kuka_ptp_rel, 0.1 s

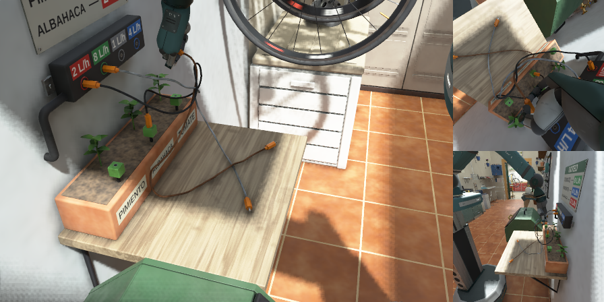R joints 1 49 83 30 -98, 688 -45 256, 31 -60 -74, 10 79 -61, 1, tips 18 34 106, 19 56 108, 6 45 63. Torso joints 815. Base. Camera 218 724 619, 34 -74 -58, -91 -41 -2

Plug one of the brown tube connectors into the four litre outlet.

PTP_REL {A1 -0.16, A2 0.79, A3 -2.00, A4 1.66, A5 -3.42}
GRIP(0.0)
